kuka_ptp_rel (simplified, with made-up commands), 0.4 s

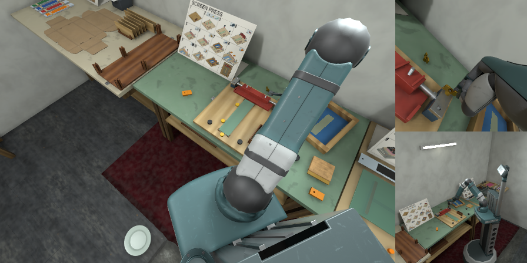R joints 55 42 113 -22 0, 408 -472 49, 10 -14 -99, 57 -81 17, 0, tips 21 44 80, 17 47 124, 6 44 74. Torso joints 695. Base. Camera 3 149 766, 47 -18 -87, -35 -94 0

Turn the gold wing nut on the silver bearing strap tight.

PTP_REL {A1 0.02, A2 -1.10, A3 2.73, A4 -1.68, A5 0.26}
SET_index({index_x -0.4, index_y 1.1, index_z 1.0})
